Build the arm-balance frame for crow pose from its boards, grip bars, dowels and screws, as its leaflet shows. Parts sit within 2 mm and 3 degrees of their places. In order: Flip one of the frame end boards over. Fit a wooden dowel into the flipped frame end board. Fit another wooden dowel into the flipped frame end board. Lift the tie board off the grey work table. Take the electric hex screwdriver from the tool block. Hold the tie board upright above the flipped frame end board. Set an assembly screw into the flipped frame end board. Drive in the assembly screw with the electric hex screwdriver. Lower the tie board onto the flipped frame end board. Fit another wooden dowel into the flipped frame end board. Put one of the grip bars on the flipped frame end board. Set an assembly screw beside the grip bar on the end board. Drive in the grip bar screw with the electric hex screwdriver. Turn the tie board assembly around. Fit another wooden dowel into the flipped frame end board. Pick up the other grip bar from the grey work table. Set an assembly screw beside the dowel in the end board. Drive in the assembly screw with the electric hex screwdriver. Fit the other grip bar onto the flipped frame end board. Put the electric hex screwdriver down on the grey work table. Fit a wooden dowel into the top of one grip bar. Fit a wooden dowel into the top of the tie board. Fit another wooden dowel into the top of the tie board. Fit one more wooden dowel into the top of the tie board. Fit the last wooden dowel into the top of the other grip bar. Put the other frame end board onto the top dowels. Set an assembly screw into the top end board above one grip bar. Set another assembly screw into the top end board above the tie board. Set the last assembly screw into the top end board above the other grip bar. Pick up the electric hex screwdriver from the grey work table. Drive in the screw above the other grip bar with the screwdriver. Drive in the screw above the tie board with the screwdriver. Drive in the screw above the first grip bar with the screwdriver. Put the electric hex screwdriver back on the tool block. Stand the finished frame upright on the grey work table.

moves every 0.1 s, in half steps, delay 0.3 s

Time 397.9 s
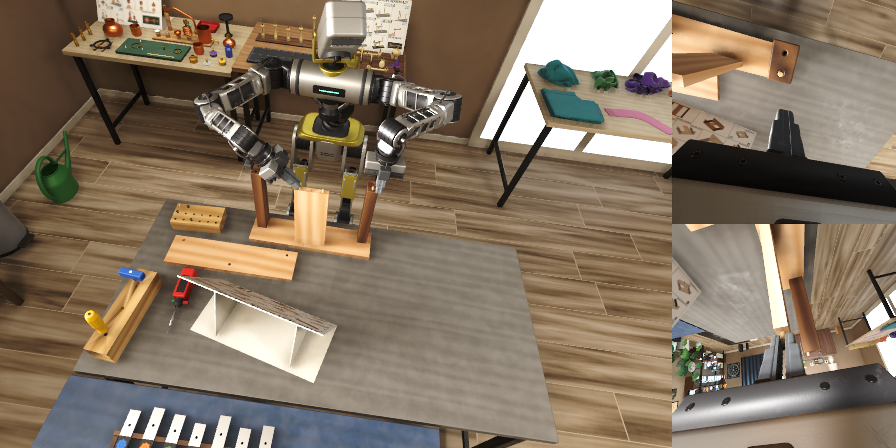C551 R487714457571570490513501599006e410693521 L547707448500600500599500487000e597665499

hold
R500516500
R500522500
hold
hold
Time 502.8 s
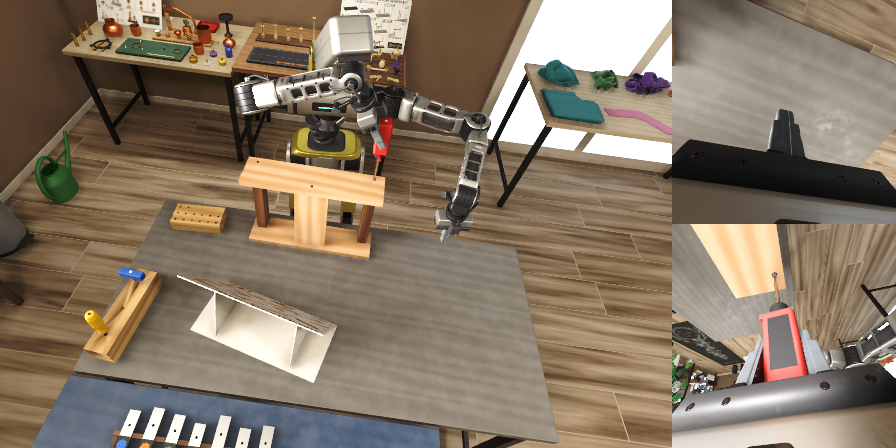C551 R547675467551586494510500599042e453654481 L611757441500600500600500497000e631689509

R504520498
R502520498
R502520498
R502520496
R504520496
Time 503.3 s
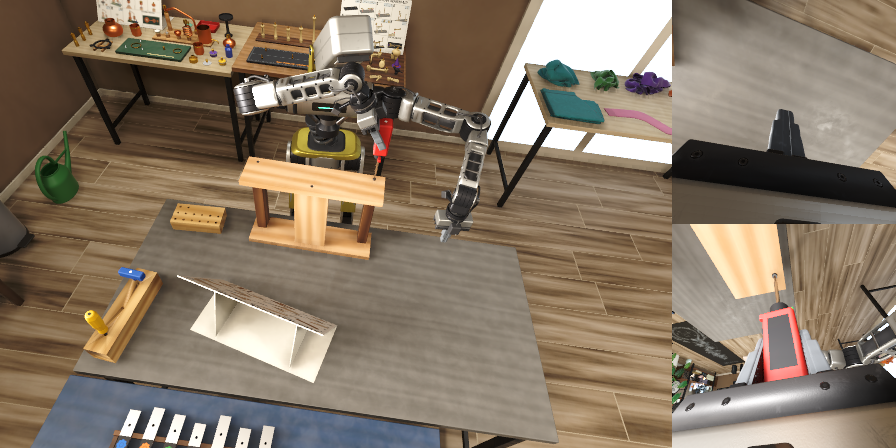C551 R547676467551586495510500600042e453654481 L611757441500600500600500497000e631689509

R504522496
hold
hold
R502520498
hold
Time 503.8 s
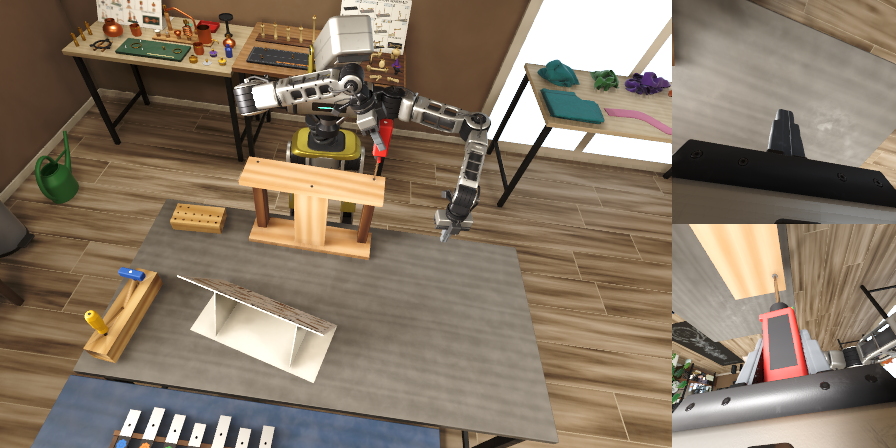C551 R547676467551586495510500600042e453655481 L611757441500600500600500497000e631689509

hold
hold
hold
hold
R504512496504506502500
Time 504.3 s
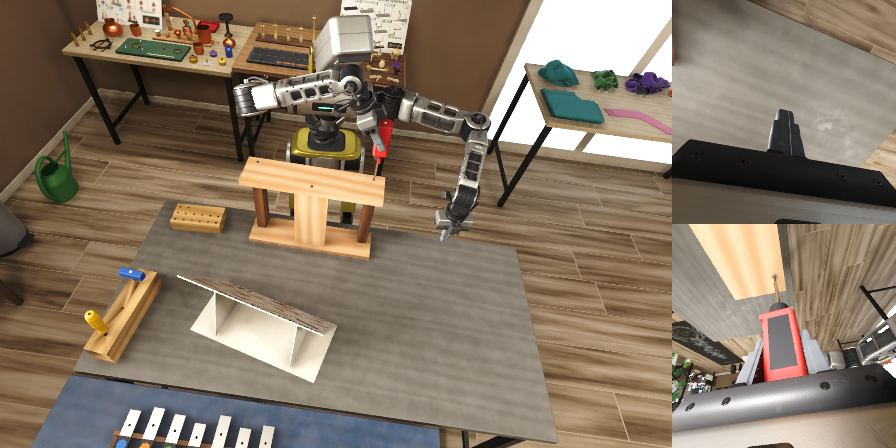C551 R547677467551586495508501600042e452655481 L611757441500600500600500497000e631689509

R504506496504500502500
R502484498
R502460500
R500438502
R500444502e516472519
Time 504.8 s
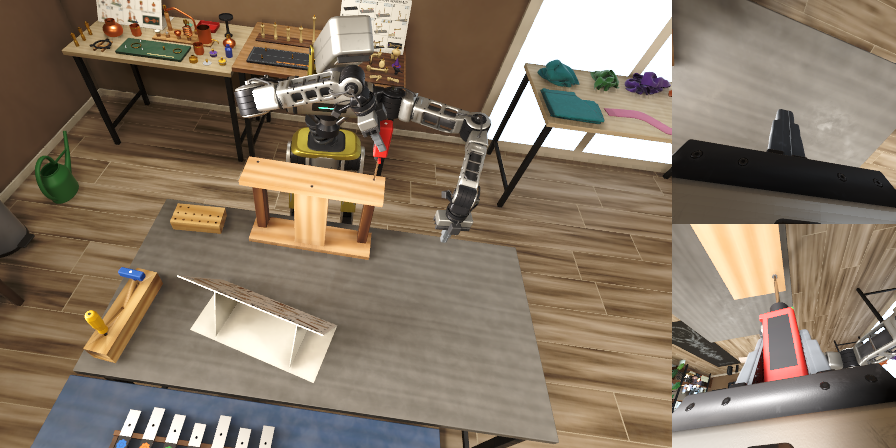C551 R547677466550586497507499600042e453656480 L611757441500600500600500497000e631689509

R500466500e509480513
hold
hold
hold
hold
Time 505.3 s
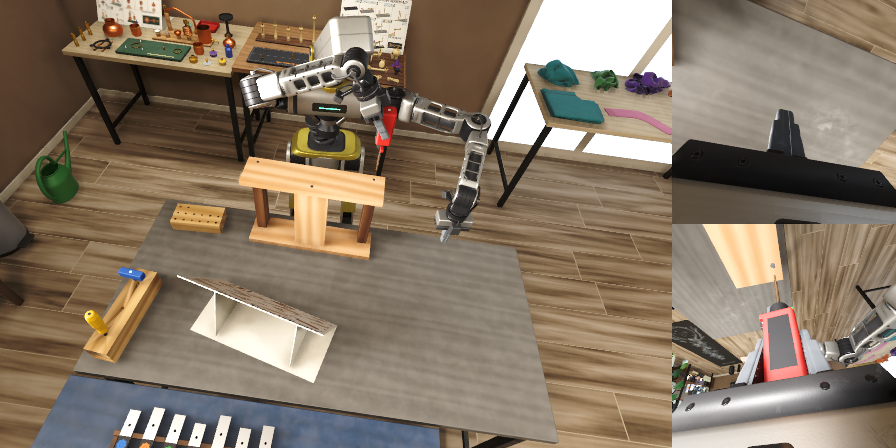C551 R547666466550587497508499600042e457650484 L611757441500600500600500497000e631689509

B508500497
B523500492
B539500487
B549499484
B553499482
B550499483
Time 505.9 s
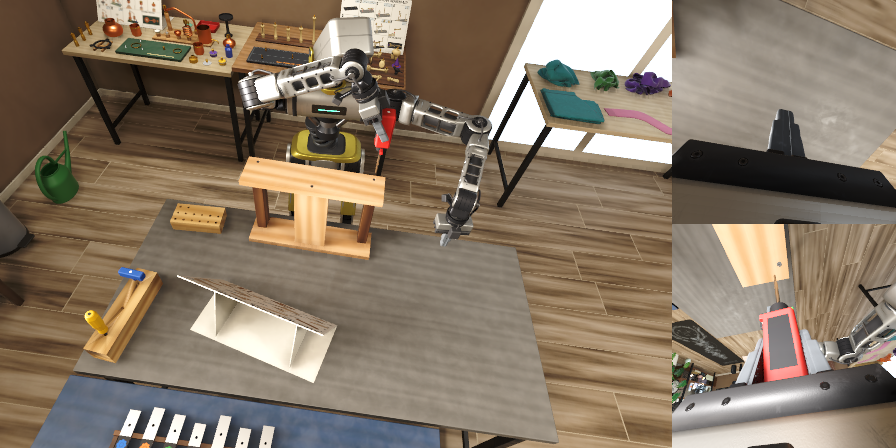C551 R546665460550586496510500600042e456650480 L609756434500600499600500495000e631689504

B542499486
B529500490
B512500496
hold
hold
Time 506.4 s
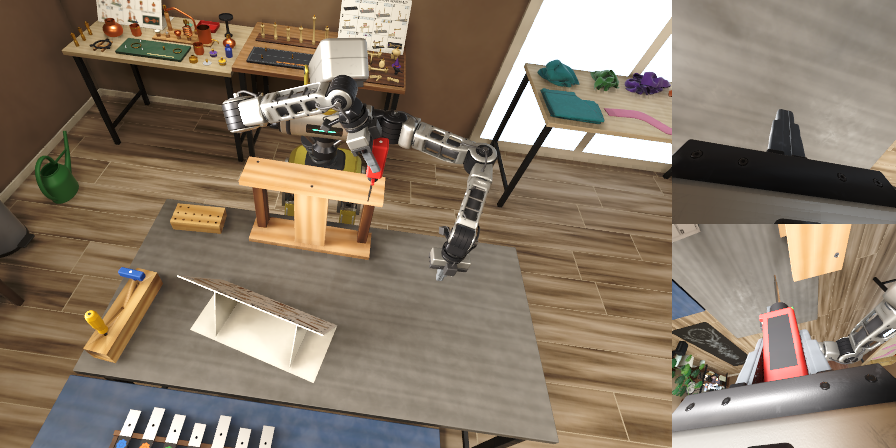C551 R538666431550586493515499599042e450650457 L600757401500600500599500489000e626689470

hold
hold
hold
hold
R457514488500512502500
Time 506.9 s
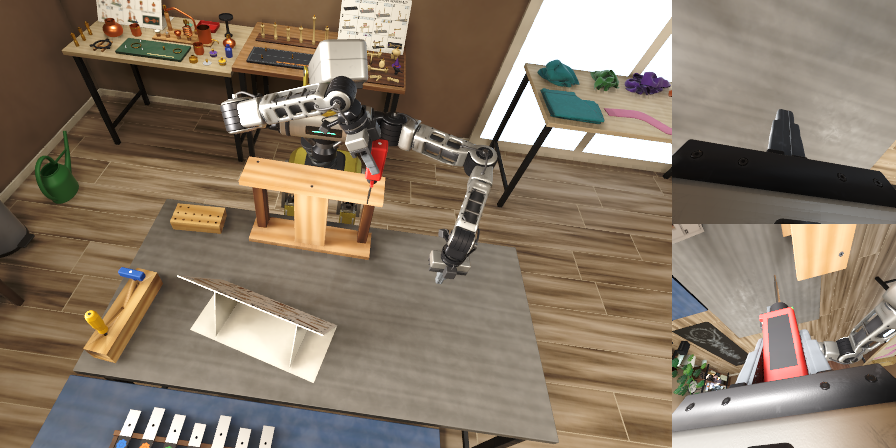C551 R538666430550586493516499599042e449650455 L599757400500600500599500489000e625689467

R415530473502522504500
R395534467504526504500
R397534471504526504500e415516512
R401534471503526506500e417516517
R399534471503526506500e423518519
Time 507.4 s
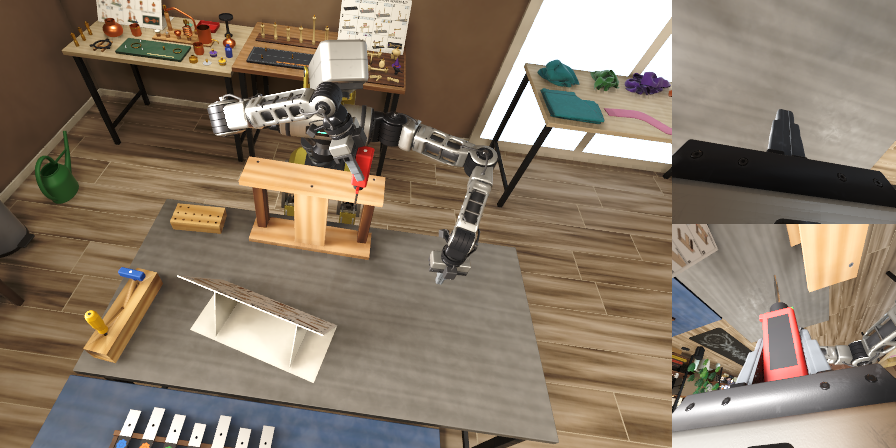C551 R526670426547587489526498596042e441652454 L599757400500600500599500489000e625689466

R399536471503526506500e428520522
R399536471502526504500e432522526
R399534471502526504500e438522528
R399534471503526506500
R399534471503528506500
